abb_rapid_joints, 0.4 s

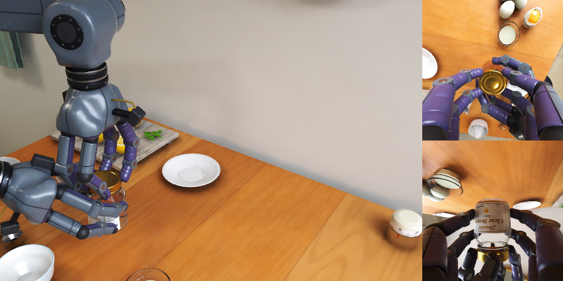R joints 109 18 -117 104 39 -53 6, 747 150 144, 79 26 -56, -32 95 -1, 60, tips 22 -39 175, 22 40 175, -22 35 175, -22 -35 175. L joints 118 23 -123 53 -57 90 -103, 747 150 201, -1 0 -100, -58 -82 0, 35, tips 24 26 175, 22 -28 175, -22 -28 175, -22 27 175. Torso joints 455. Camera 839 -452 620, 14 85 -51, 99 -16 0
T_ROB_R: MoveAbsJ [109.2,17.6,-117.4,104.1,39.3,-53.2,5.9], vmax, fine, tool0;
T_ROB_R: g_MoveTo 59.6;
T_ROB_R: Set_thumb [22.5,-39.2,175.1];
T_ROB_R: Set_index [22.1,39.6,175.0];
T_ROB_R: Set_middle [-22.1,35.2,174.5];
T_ROB_R: Set_ring [-22.1,-35.4,174.7];
T_ROB_L: MoveAbsJ [118.3,23.3,-123.0,53.3,-57.2,90.4,-102.9], vmax, fine, tool0;
T_ROB_L: g_MoveTo 34.7;
T_ROB_L: Set_thumb [23.6,26.1,174.6];
T_ROB_L: Set_index [22.1,-27.9,174.8];
T_ROB_L: Set_middle [-22.1,-28.0,174.8];
T_ROB_L: Set_ring [-22.1,27.1,174.6];
Set_torso [455.2];

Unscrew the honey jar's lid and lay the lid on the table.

T_ROB_R: MoveAbsJ [109.2,17.5,-117.4,104.1,39.3,-53.7,6.3], vmax, fine, tool0;
T_ROB_R: g_MoveTo 63.4;
T_ROB_R: Set_thumb [22.3,-42.1,175.2];
T_ROB_R: Set_index [22.1,42.0,175.3];
T_ROB_R: Set_middle [-22.1,37.3,174.8];
T_ROB_R: Set_ring [-22.1,-37.8,175.1];
T_ROB_L: MoveAbsJ [118.5,23.4,-123.0,53.5,-57.2,90.3,-102.4], vmax, fine, tool0;
T_ROB_L: g_MoveTo 19.8;
T_ROB_L: Set_thumb [22.0,-10.3,156.1];
T_ROB_L: Set_index [22.1,23.3,145.4];
T_ROB_L: Set_middle [-22.1,23.9,145.5];
T_ROB_L: Set_ring [-22.1,-23.5,146.7];
